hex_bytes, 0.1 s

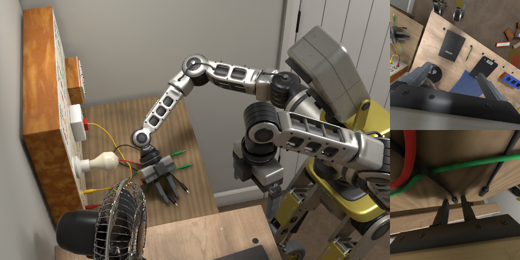R -108 1351 1023, 44 66 -61, 81 0 58, 28. L 107 895 686, 0 100 0, 50 0 -87, 110. Base. Camera 1367, -2 72 70, 100 2 0

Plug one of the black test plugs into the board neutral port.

800800800800800800FF4800800800800800800000800800800
